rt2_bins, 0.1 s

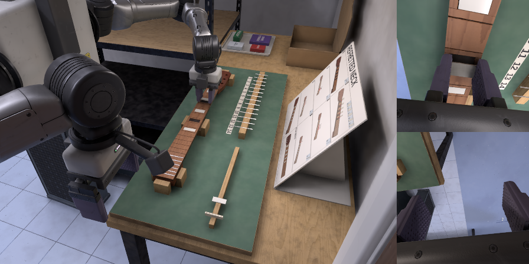R 379 -300 274, 0 0 -100, 0 -100 0, 94. L 368 285 84, 0 0 -100, 100 -3 0, 29. Base. Camera 606 -572 638, -23 75 -62, 96 29 -1

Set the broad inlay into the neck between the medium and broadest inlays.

0 128 128 128 128 128 128 0 128 128 128 128 128 128 192 128 128 128
